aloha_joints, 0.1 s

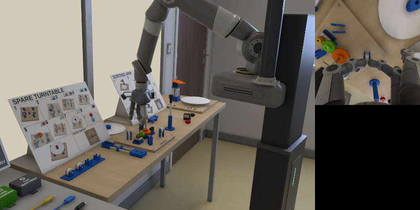R joints -38 54 -28 108 40 36 -1, 549 122 865, 0 0 -100, 84 -54 0, 3, tips 0 -15 158, 30 100 175, 0 11 160, -30 95 176. Torso joints 883. Base. Camera -430 1189 1356, 61 -75 -27, -77 -64 3
[-0.656, 0.945, -0.495, 1.889, 0.694, 0.623, -0.022, 0.02, 0.000, -0.015, 0.158, 0.030, 0.100, 0.175, 0.000, 0.011, 0.160, -0.030, 0.095, 0.176, 0.883, 0.000, 0.000, 0.000]

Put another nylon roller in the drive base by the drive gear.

[-0.649, 0.955, -0.487, 1.885, 0.703, 0.614, -0.026, 0.00, 0.000, -0.011, 0.156, 0.030, 0.099, 0.175, 0.000, 0.005, 0.157, -0.030, 0.095, 0.176, 0.883, 0.000, 0.000, 0.000]
